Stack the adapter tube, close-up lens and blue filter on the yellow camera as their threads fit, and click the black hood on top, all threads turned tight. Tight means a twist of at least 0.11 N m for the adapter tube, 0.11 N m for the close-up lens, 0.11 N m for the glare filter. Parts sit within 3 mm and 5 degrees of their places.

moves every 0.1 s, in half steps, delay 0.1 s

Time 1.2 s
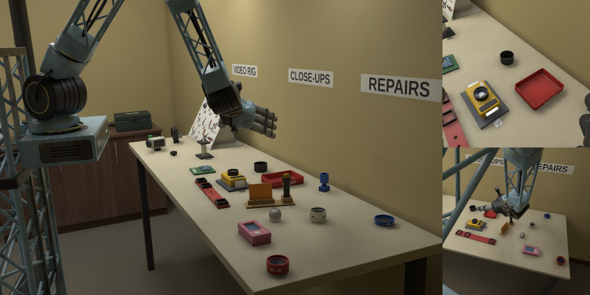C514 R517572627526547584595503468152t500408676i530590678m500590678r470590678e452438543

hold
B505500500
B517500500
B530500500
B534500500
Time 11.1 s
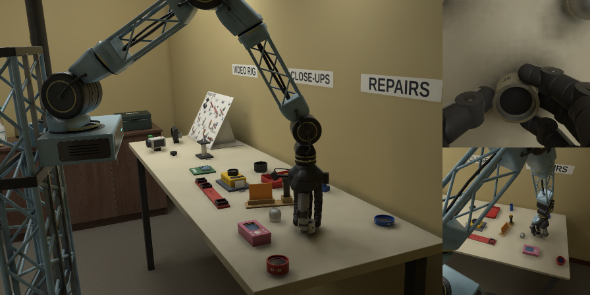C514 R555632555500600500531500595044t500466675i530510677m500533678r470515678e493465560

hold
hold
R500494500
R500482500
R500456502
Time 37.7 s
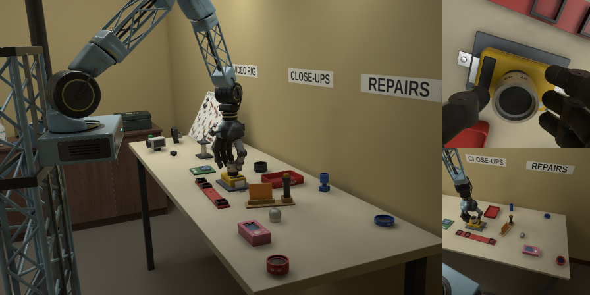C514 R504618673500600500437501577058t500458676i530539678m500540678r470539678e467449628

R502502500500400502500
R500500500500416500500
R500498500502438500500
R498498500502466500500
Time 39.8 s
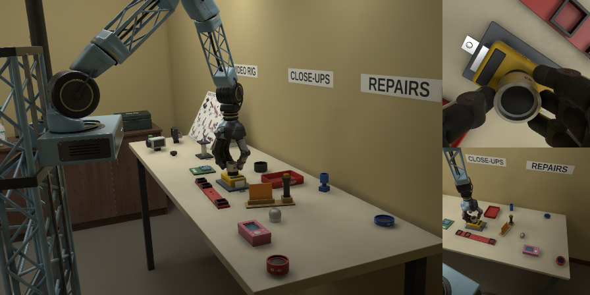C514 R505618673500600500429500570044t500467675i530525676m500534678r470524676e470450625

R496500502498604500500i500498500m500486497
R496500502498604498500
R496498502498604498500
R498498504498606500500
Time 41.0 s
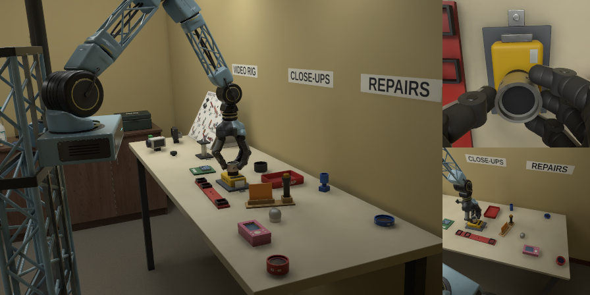C514 R504618673500600500600500509044t500468676i530522676m500535678r470521676e447450652

R502498502500604500500
R502500502500604500500
R502500500500604500500
R502500500500606500500
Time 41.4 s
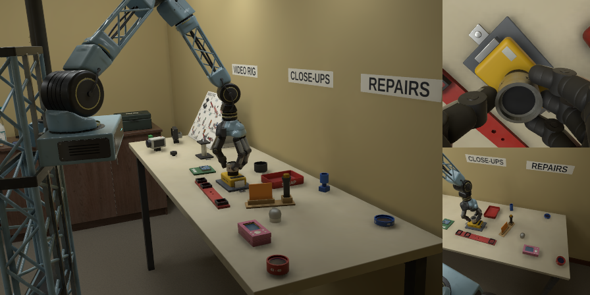C514 R504618673500600500580500440044t500468676i530522676m500535678r470521676e440453660

R502500500500606500500
R502500498500604500500t500516496i500498500m500483497r500498500e459528547
R502500498500602500500
R502500498500590500500
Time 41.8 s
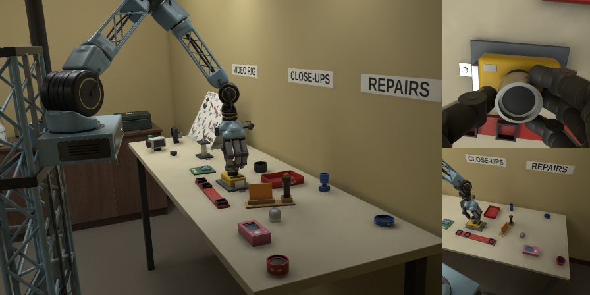C514 R504618673500600500520500402044t500468676i530521676m500535678r470521676e432458669

R502500496500576500500
R500500496500554500500t500516495m500482496
R500500496500536500500
R500500496500518500500
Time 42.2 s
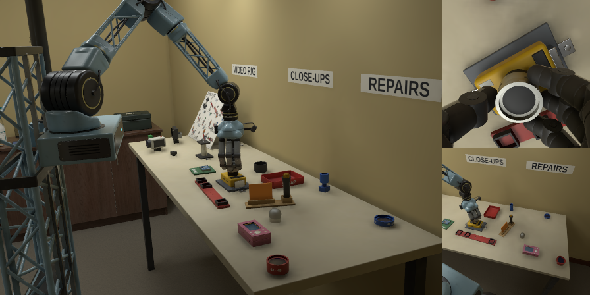C514 R504618674500600500476500403044t500469676i530520676m500536679r470520676e428461672

hold
hold
R500500500
hold
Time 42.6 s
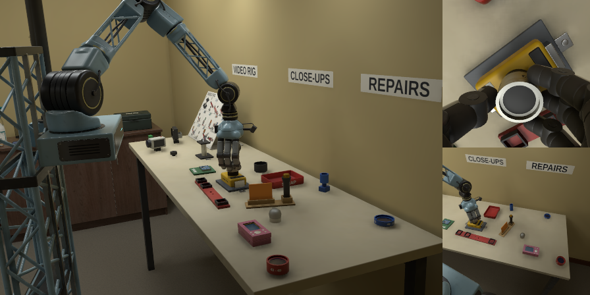C514 R504618674500600500468500405044t500469676i530520676m500536679r470520676e428462673

hold
hold
R500500496500502500500t500513496m500483496
R500500494500504500500t500505499m500493499
Rt500499500m500501500
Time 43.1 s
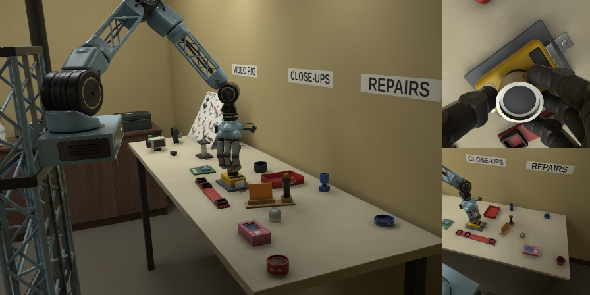C514 R504618674500600500468500405044t500468676i530520676m500536679r470520676e427462673

R500500496500504500500i500501500r500501500
R500498496500500500500i500502500r500502500
R498496498500494500500t500500499m500501500
R498484498500480500500t500499500i500503500m500503500r500503500
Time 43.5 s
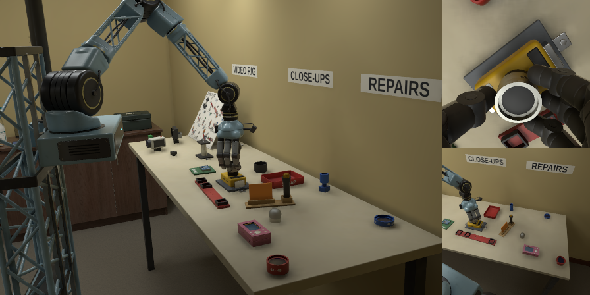C514 R504618673500600500467500406048t500466676i530521676m500537679r470521676e427462673

R500470498500462502500t500495500i500508501m500506500r500508501
R500460500500440502500t500492499i500515501m500508499r500516501
R502462498500424500500t500487499i500518501m500509499r500518501
R502464492500414500500t500488499i500518501m500510499r500518501
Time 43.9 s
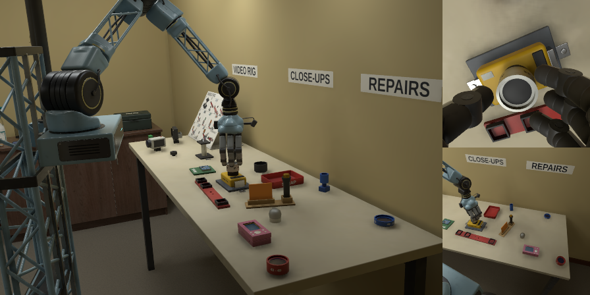C514 R504612673500600500498500400059t500461676i530531677m500543679r470531677e428457669

R502466478500412500500t500491500i500513501m500508500r500513501e521456450
R507470442502416502500m500505500e533452435
R510476408502418502500i500504500m500501500r500504500e544450419
R516482386500420500500t500499500m500499500e554452409
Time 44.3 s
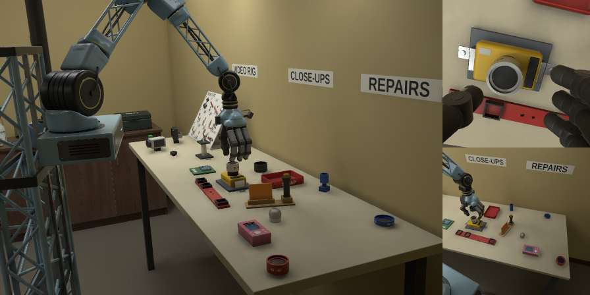C514 R505606666500600500554500416078t500451676i530546678m500552678r470546678e432447659

R516488382500420500500m500498500e556456405
R514492386500422500500m500497500
R514496390500426502500m500497500
R514496394500428502500m500497500
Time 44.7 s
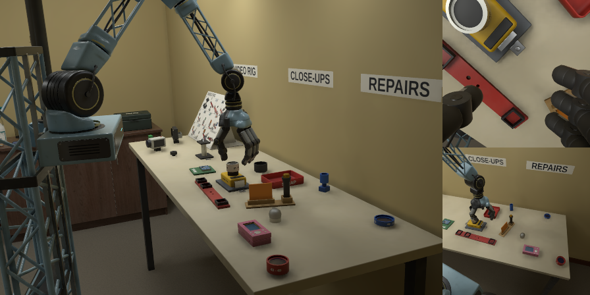C514 R508603640500600500593500463076t500450676i530547678m500549678r470547678e446437635

R514500398500430500500
R512500400500432500500
R512498402500432500500
R512498402500432500500
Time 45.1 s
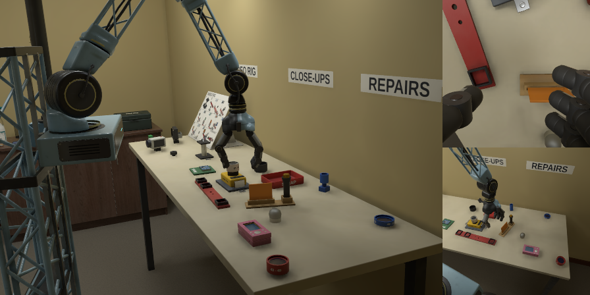C514 R511603620500600500599500511074t500450676i530547678m500548678r470547678e454433617

R512498402500434500500
R512498402498434500500
R512498404498436500500
R512498406500436500500
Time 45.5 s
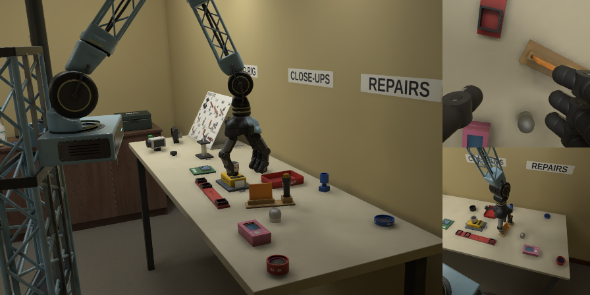C514 R513603600500600500584500554074t500450676i530547678m500548678r470547678e459431600

R512500406500436500500
R512500406500436500500e515500422
R512500406500436500500e511502424
R514498406500436500500e508502418
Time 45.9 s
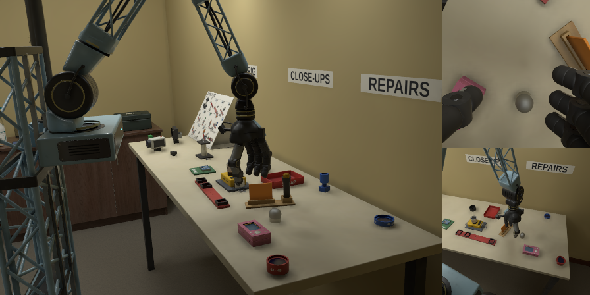C514 R516603581500600500552500586074t500450676i530547678m500548678r470547678e462431583

R512498404500434500500
R512498404500434500500
R512500404500434500500
R514498400500438500500
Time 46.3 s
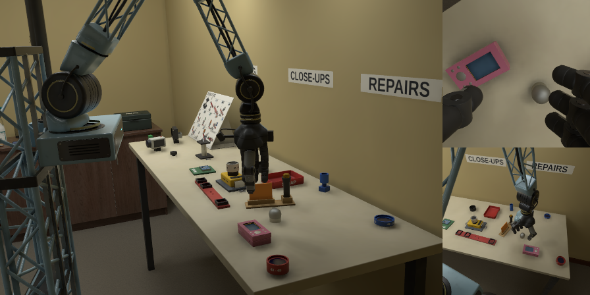C514 R518603564500600500514500599074t500450676i530547678m500548678r470547678e463432569

R514498388500444500500
R516498378500458500500
R516500372500478500500
R518500372
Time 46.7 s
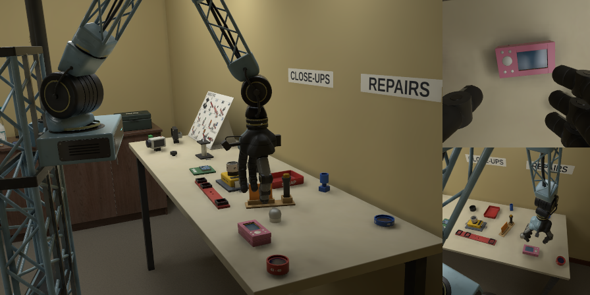C514 R521602538500600500478500598074t500450676i530547678m500548678r470547678e461435546

R518504374e497522436
R516512376
R516526378
R514542390
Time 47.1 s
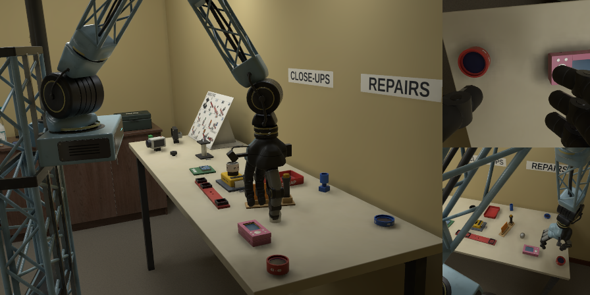C514 R524604516499600500478499598074t500450676i530547678m500548678r470547678e461439536

R510562416
R507566448
R504554476
R502534494
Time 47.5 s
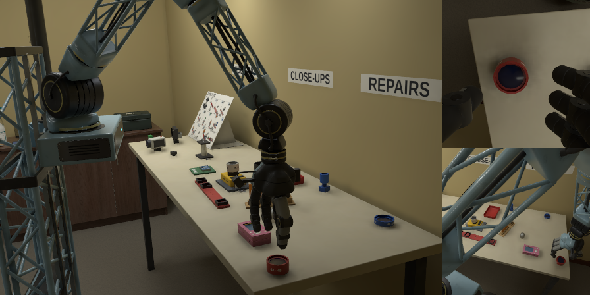C514 R526616500499600501478499598074t500450676i530547678m500548678r470547678e466451522

hold
R500504502
hold
hold
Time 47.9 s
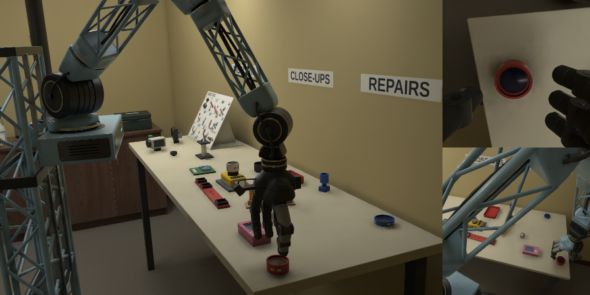C514 R526618500500600500478500598074t500450676i530547678m500548678r470547678e467452522

R502516498t500501500i500499500m500499500r500499500
R504534496t500504500i500496500m500496500r500496500
R504558496i500498500m500498500r500498500
R504566498t500501500i500499500
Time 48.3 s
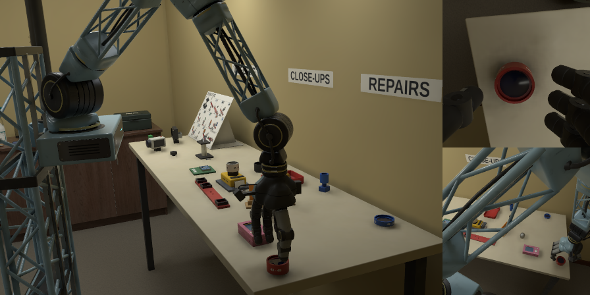C514 R526623500500600500478500598071t500451676i530546678m500546678r470546678e469455521

R500558500t500501500i500499500m500499500r500499500
R500538500t500507500i500496500m500495500r500496500
R500516500t500501500i500499500m500498500r500499500
Rt500505500i500497500m500497500r500497500
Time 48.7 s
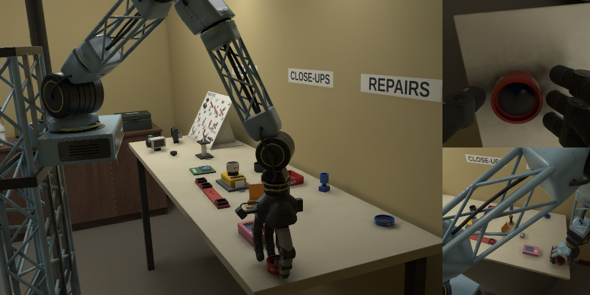C514 R527633499499600500478500598064t500456676i530543678m500543678r470543678e474463518

Rt500499500i500501500m500501500r500501500
hold
Rt500498500i500501500r500501500
Rt500504500i500496500m500496500r500496500
Rt500505500i500495500m500495500r500495500
Ri500495500m500495500r500495500
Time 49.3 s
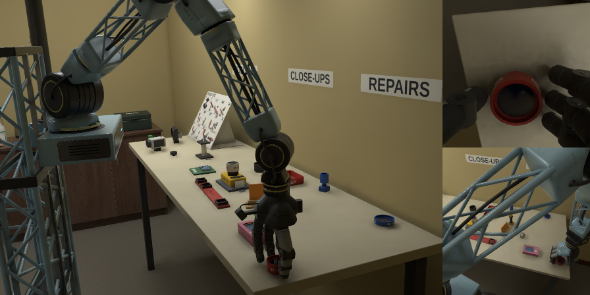C514 R527633499500600500478500598060t500457676i530541678m500541678r470541678e474463518

Rt500505500i500495500m500494500r500495500
Rt500505500i500495500m500494500r500495500
Rt500505500i500495500m500494500r500495500
Rt500499500i500495500m500500499r500495500
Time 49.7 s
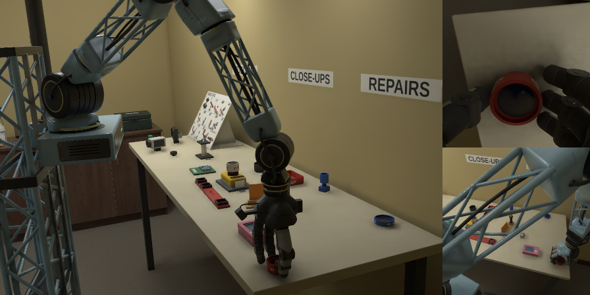C514 R527633499500600500478500598053t500461676i530535678m500537679r470535678e474463518

Rt500499500i500495500r500495500
Ri500495500m500500499r500495500
Ri500495500r500495500
Ri500495500r500495500
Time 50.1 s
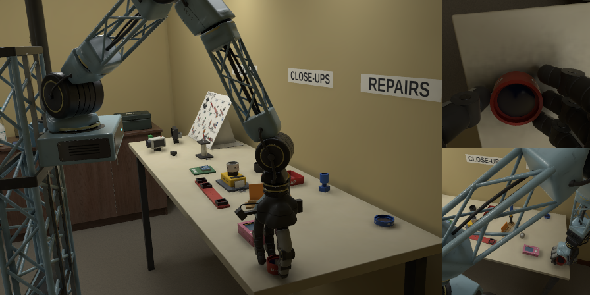C514 R527633500500600500478500598055t500460676i530530678m500538678r470530678e474463518

Ri500495500r500495500
Ri500495500r500495500
Ri500495500r500495500
Ri500495500r500495500
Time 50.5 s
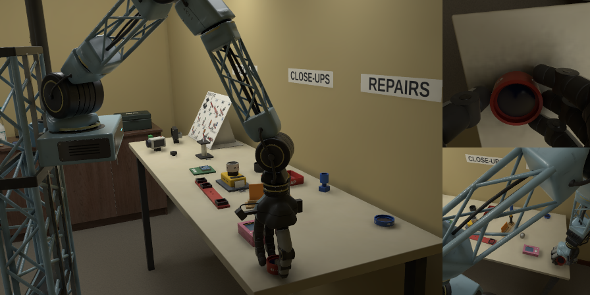C514 R527633499500600500478500598055t500460676i530524678m500538678r470524678e474463518

Ri500495500r500495500
Ri500495500r500499500
Ri500495500
Rt500505499i500499499m500498500r500497499
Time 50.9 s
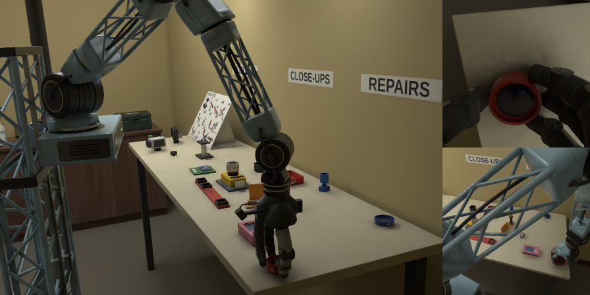C514 R527633499500600500478500598055t500459676i530520678m500537678r470522678e474463518

Rt500514497i500496498m500494499r500492498
Rt500522494i500492496m500490498r500488496
Rt500522494i500490497m500489498
Rt500521494i500490497m500488498r500488496
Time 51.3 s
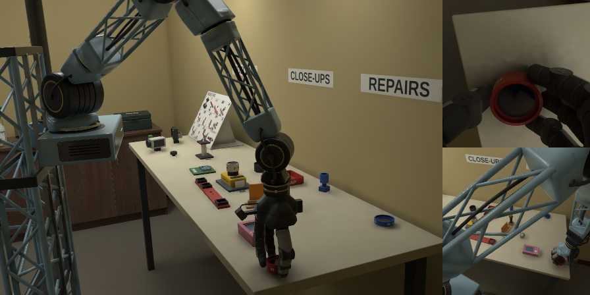C514 R527633499500600500478500598050t500463675i530519677m500537678r470521678e474463518

hold
R500494500r500488496
R500480500
R500454502
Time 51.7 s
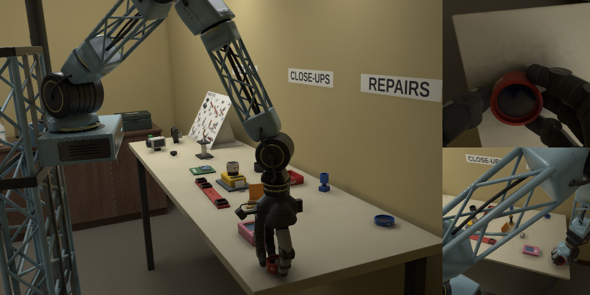C514 R527633499500600500478500598050t500463675i530518678m500536678r470520678e474463518

R498424504e468446521
R496400516e457428533
R495388536e451418547
R491396566
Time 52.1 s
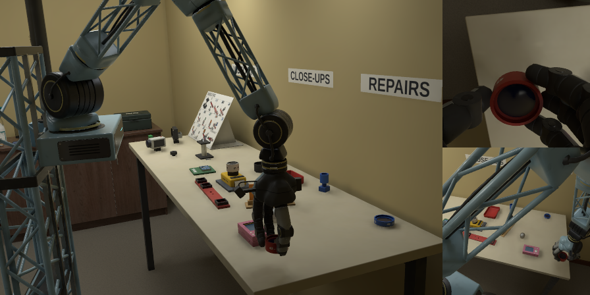C514 R526617502500600500478500598050t500463675i530518678m500536678r470520678e468453522

R488416596
R486444618
R484466628
R482484632
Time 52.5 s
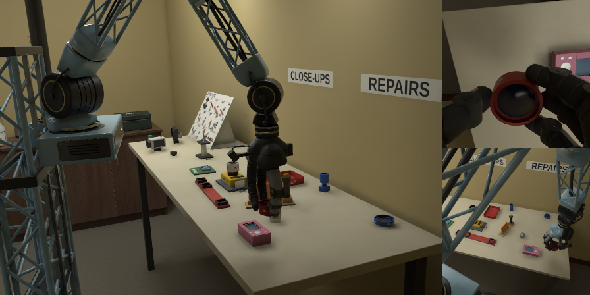C514 R524601524500600500478500598050t500463675i530518678m500536678r470520678e460437539

R482494634
R482498634
R483498634
R481500634
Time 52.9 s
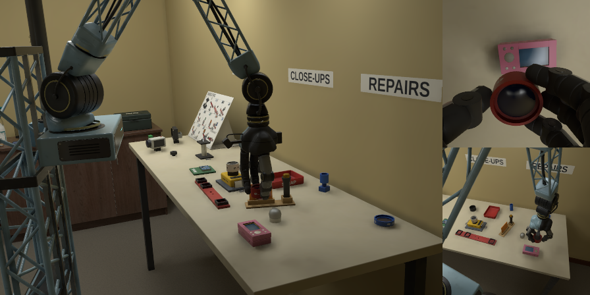C514 R521600548500600500478500598050t500463675i530518678m500536678r470520678e460433551

R483500634
R483500634e502492584
R483498634
R482498634
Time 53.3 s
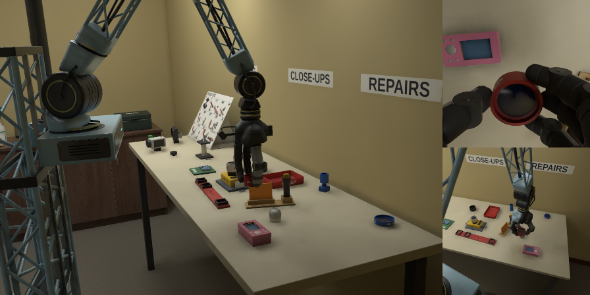C514 R517601578500600500478500598050t500463675i530518678m500536678r470520678e461431571

R485498632
R482500632
R483500634
R483500634500492500500
